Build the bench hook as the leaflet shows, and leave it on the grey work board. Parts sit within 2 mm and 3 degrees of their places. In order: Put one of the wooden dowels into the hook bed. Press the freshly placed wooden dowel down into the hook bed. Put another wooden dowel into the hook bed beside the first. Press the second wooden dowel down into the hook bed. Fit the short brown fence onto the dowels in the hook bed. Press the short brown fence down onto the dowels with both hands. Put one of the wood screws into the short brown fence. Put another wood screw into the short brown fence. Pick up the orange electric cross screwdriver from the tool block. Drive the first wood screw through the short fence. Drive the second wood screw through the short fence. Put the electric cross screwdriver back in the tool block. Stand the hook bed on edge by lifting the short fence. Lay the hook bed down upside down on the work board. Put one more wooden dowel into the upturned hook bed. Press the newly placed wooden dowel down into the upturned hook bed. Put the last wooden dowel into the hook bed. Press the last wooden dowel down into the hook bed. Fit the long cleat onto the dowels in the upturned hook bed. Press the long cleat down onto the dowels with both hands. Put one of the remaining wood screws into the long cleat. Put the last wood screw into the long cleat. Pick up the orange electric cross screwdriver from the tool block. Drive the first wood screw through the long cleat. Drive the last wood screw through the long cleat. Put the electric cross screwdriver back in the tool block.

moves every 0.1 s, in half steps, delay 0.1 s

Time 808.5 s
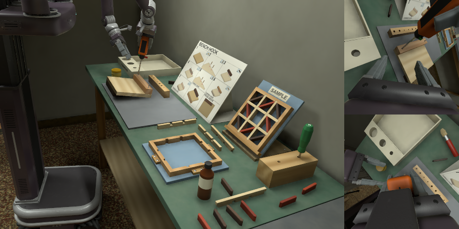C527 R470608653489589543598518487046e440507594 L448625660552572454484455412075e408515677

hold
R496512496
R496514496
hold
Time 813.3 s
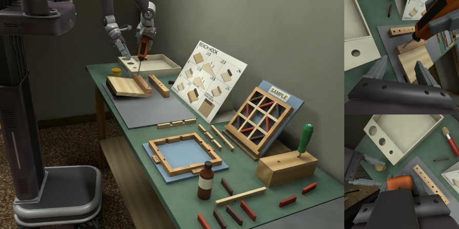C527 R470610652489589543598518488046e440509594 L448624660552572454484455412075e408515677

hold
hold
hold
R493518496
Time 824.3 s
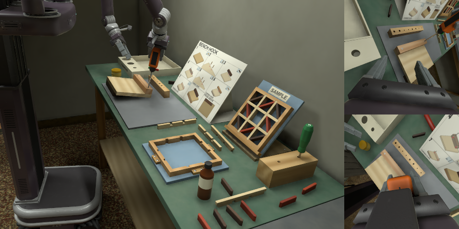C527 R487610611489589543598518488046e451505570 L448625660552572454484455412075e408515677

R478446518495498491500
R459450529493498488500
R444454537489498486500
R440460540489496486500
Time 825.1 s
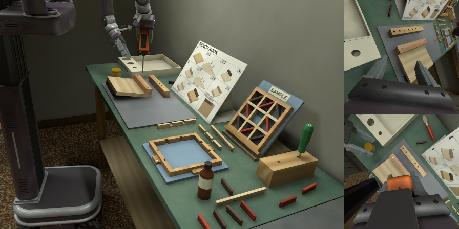C527 R473594623503594533599501489046e435484579 L448624660552572454484455412075e408515677

R499496497
hold
hold
hold
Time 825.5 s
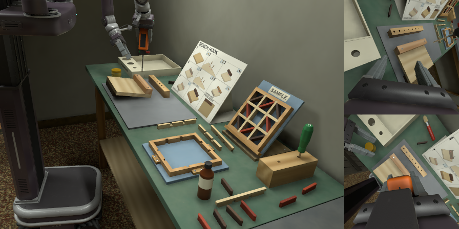C527 R473593623503594533599501490046e435484579 L448625660552572454484455412075e408515677

R497498496
R497498496
hold
hold
B500498501
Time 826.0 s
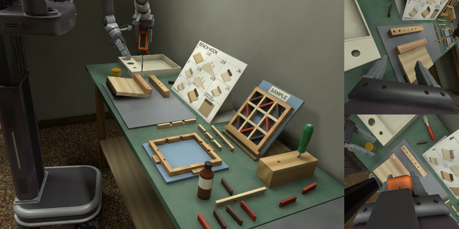C527 R472594623503594533599501490046e435484579 L448625660552572454484455412075e408515677

B501491503
B503482506
B505473510
R501498489 B506464513
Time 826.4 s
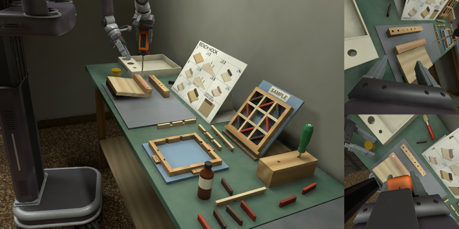C527 R473594620502594533600501491046e436484576 L449625657553572454485455412075e408515674

B507456515
B508450518
B509444520
B510440521
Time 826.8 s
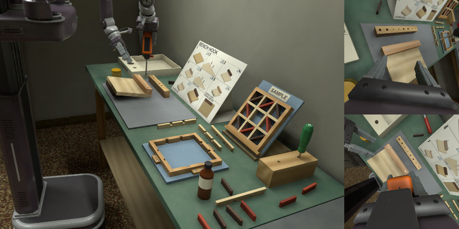C527 R479594606501594534600501496046e443484561 L452624641555572457490455411075e411515658

B511437523
B512434524
B512433523
B511435523
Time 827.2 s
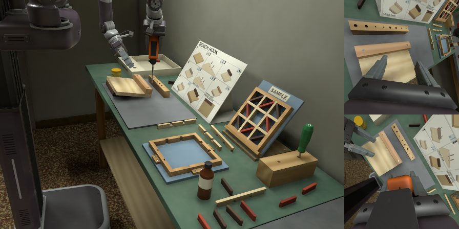C527 R487594587498594533600501503046e454484541 L458625620558572461496455411075e415515635

B511437523
B510440521
B509445519
B508451518
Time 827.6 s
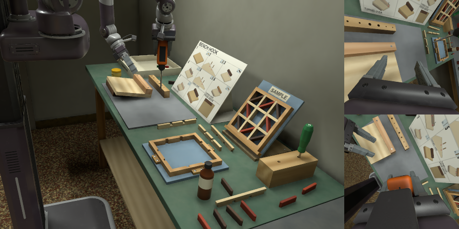C527 R497594569496594533600501510046e467484520 L466624600560572465502455411075e422515612

B507458515
B506466512
B504474509
B503483506
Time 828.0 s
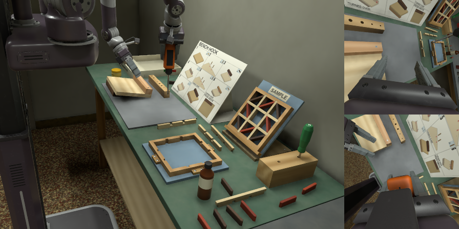C527 R504594558494594533599501514046e477484507 L471624588562572468506455411075e427515596

B501493503
hold
hold
hold
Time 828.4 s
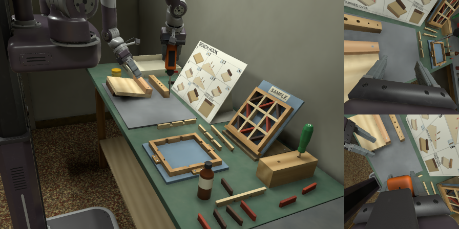C527 R504594556494594533599501515046e479484504 L472624586562572469507455411075e428515593

hold
hold
hold
hold
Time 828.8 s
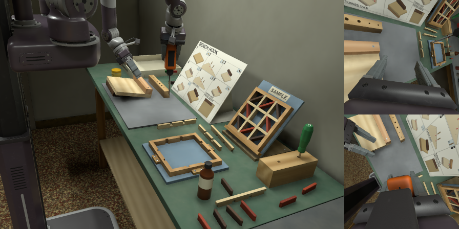C527 R504594557494594533599501515046e479484504 L472625586562572468507455411075e428515593

hold
hold
R507498482500504500500
R520498465501510498500
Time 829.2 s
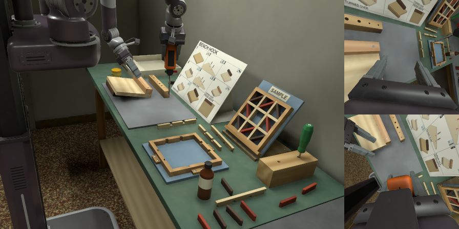C527 R504594556494594533599501515046e479484504 L472625586562572468507455411075e428515593

R536498441501516498500
R548500423503522500500
R553502414504526498500
R553502411503526497500
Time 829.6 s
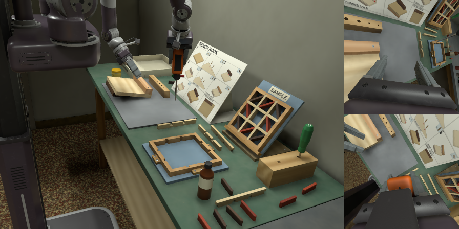C527 R514594543500593536600500501046e482483497 L472625586562572468507455411075e428515593

R553502411501526496500
R555502412501528498500
R555502412501528498500
R556500411503526497500
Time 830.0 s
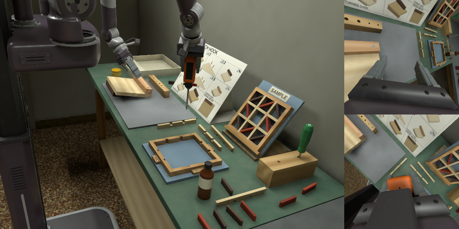C527 R526595524509593537598499480046e487483485 L472625586562572468507455411075e428515593

R555502410503526497500
R556500411503526497500
R553502411501526498500
R555502412501528498500
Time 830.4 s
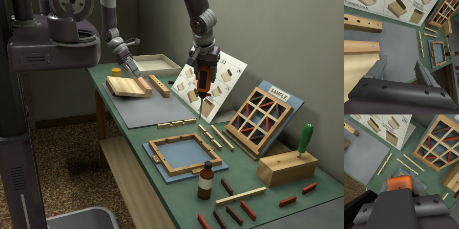C527 R539596505518591537592498461046e491485474 L472624586562572468507455411075e428515593

R555502412503528497500
R556500411503528497500
R555500410503526497500
R556500411503526497500
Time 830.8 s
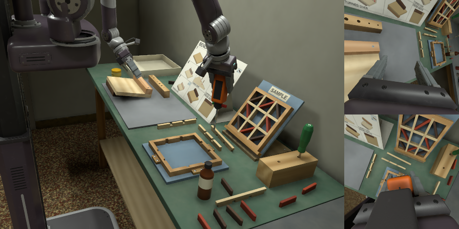C527 R551597486526590534582498443046e495487463 L472624586562572468507455411075e428515593

R555500412503528497500
R555500412503528497500
R555500412503526497500
R553500411500526497500
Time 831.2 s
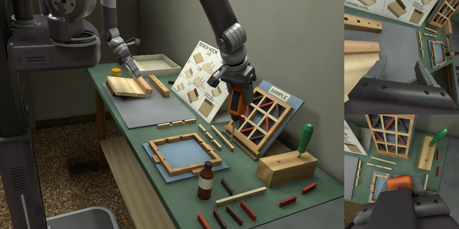C527 R564598467534589531569499427046e499492453 L472624586562572468507455411075e428515593

R553498411500528497500
R555498412503528497500
R553500414503526497500
R550500419503526497500
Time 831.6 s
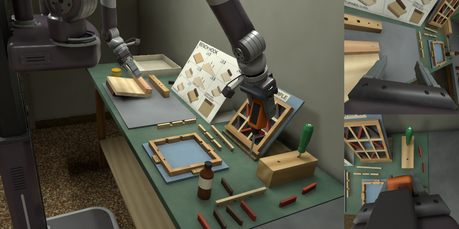C527 R577599447541588524553499415046e504497444 L472624586562572469507455411075e428515593

R538498438503520497500
R524496460500512497500
R511494481500506497500
hold
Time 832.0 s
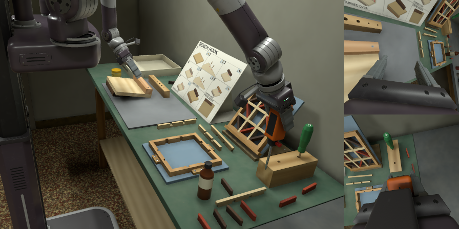C527 R585599435545587520542500409046e507503438 L472624586562572469507455411075e428515593

hold
hold
hold
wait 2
R497494503
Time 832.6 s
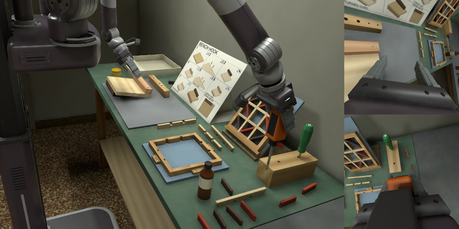C527 R585599435545587520541500409046e507503437 L472624586562572469507455411075e428515593

hold
hold
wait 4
R507496514
R519496527
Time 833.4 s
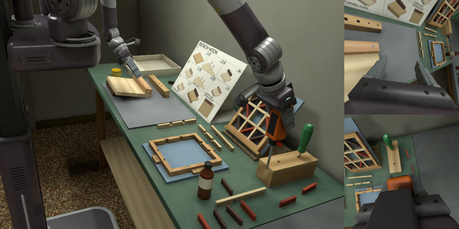C527 R585599435545587520541500409046e507503438 L472624586562572469507455411075e428515593

R536496544500502500500
R547496559
R551496566
R550498562
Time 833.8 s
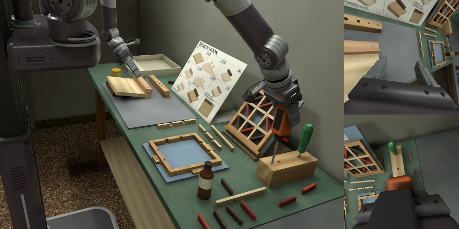C527 R593599444545587520541500409046e511507443 L472624586562572469507455411075e428515593

R539504547
R523510531
R508516515
R500520503501500498500
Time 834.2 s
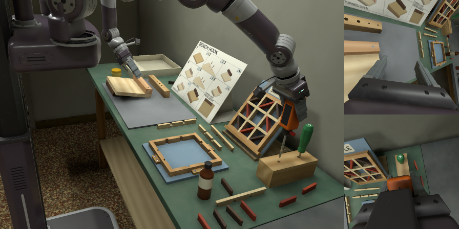C527 R602601455545587520541500409046e515516449 L472625586562572469507455411075e428515593

R496522499
R496516499
R496512499
R497506500
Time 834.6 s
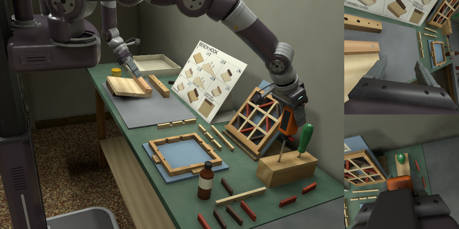C527 R602607456545587520541500409046e516520449 L472624586562572469507455411075e428515593

hold
hold
hold
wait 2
R497504500
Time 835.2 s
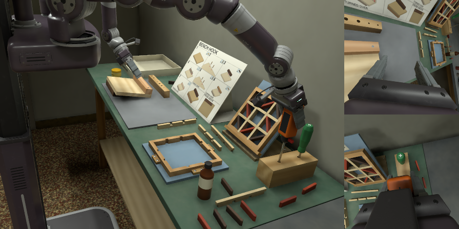C527 R602608456545587520541500409046e516522449 L472624586562572469507455411075e428515593

R497516500
R496532499
R496542499
R497540500
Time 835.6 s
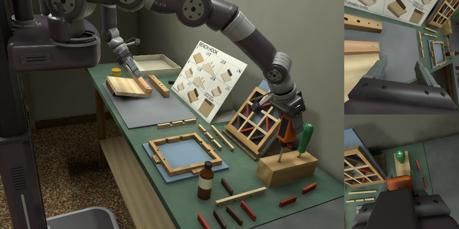C527 R602614456545587520541500409046e516526449 L472624586562572469507455411075e428515593

R497532500
R497520500
R497508500
R497500500
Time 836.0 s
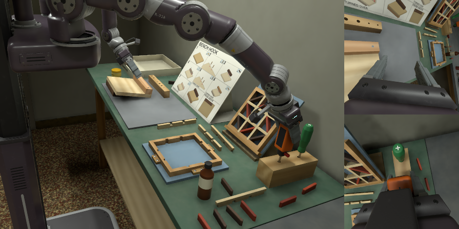C527 R602621456545587520541500409046e516534449 L472624586562572469507455411075e428515593

hold
hold
R497496500501500498522
hold
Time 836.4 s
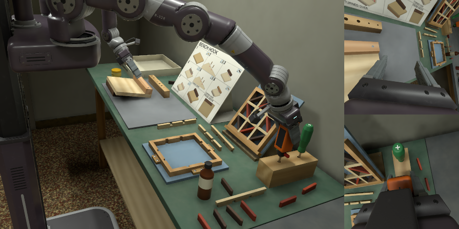C527 R602622456545587520541500409047e516535449 L472624586562572469507455411075e428515593

R497498500500500500500
hold
R496496499
R490486496e504472498
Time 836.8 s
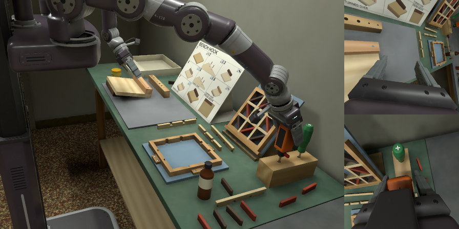C527 R602621456545587520541500409068e516535449 L472624586562572469507455411075e428515593

R484472494
R471452491
R461436487
R453428483
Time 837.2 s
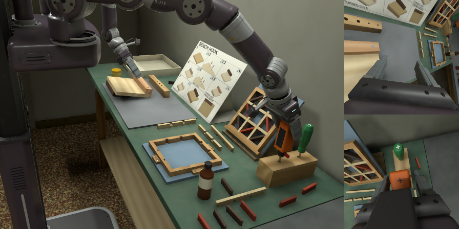C527 R598614454546587520540500408068e516524448 L472625586562572468507455411075e428515593

R449430485499500504500
R440444490496500507500
R436460495496498510500
R446478498496498510500
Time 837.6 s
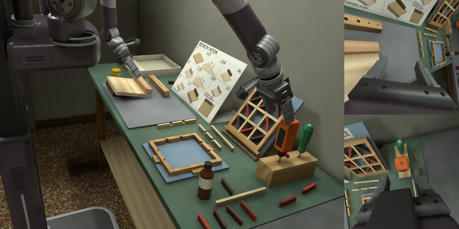C527 R587600451544588518540499408068e511504447 L472624586562572468507455411075e428515593

R460490500498500509500
R477498502
hold
R497498500
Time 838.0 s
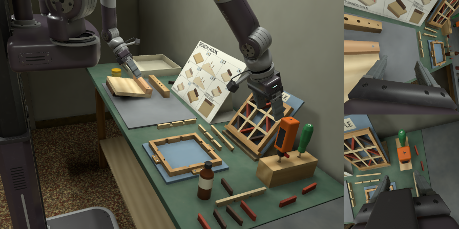C527 R580599451540590517540500408068e508497447 L472624586562572468507455411075e428515593

hold
hold
hold
hold
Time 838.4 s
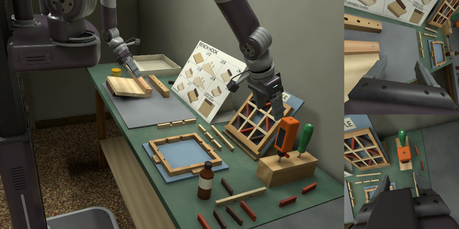C527 R580599451539590517540500409068e508497447 L472624586562572469507455411075e428515593

hold
hold
hold
hold
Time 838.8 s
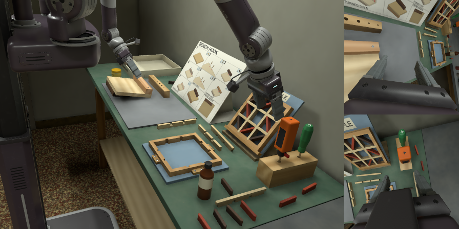C527 R580599451539590517540500409068e508497447 L472624586562572469507455411075e428515593

done
